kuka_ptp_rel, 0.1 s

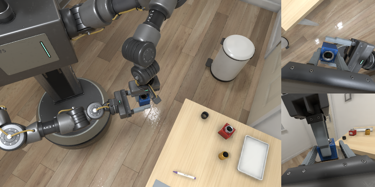R joints 69 -16 -99 78 11 -9 -109, 421 387 101, 10 99 0, 99 -10 1, 70. L joints -37 130 41 125 -68 23 149, 419 381 114, 0 0 -100, -11 -99 0, 45. Torso joints 584. Camera 769 211 930, -41 18 -90, 38 92 1

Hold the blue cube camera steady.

L: GRIP(34.7)
